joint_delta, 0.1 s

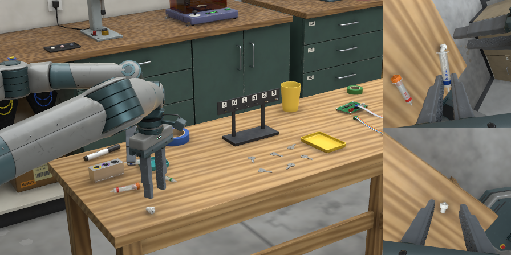R joints 106 8 -117 74 -67 72 -60, 689 -13 82, 0 0 -100, -89 -46 0, 46. L joints 88 30 -89 62 131 -87 3, 683 116 118, -32 -60 -73, -34 -65 68, 14. Torso joints 663. Camera 61 -1370 857, 45 81 -38, 87 -49 -4

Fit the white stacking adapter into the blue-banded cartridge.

R484483483496495470544500 L500500500500499500501486
